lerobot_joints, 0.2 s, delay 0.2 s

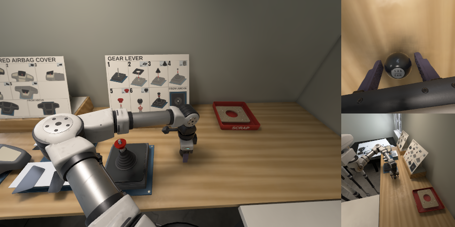R joints -62 102 97 123 83 78 -159, 644 9 26, -1 -1 -100, 99 17 -1, 64. Torso joints 613. Base. Camera 255 13 576, 76 12 -63, 15 -99 0
{"j1.pos": -62.2, "j2.pos": 101.6, "j3.pos": 97.0, "j4.pos": 123.1, "j5.pos": 83.4, "j6.pos": 77.8, "j7.pos": -159.3, "grip.pos": 58, "t1.pos": 613.5, "forward.pos": 0.0, "left.pos": 0.0, "turn_left.pos": 0.0}

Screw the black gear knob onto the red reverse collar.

{"j1.pos": -62.2, "j2.pos": 101.6, "j3.pos": 97.0, "j4.pos": 123.0, "j5.pos": 83.4, "j6.pos": 77.8, "j7.pos": -159.3, "grip.pos": 22, "t1.pos": 613.5, "forward.pos": 0.1, "left.pos": 0.0, "turn_left.pos": 0.0}
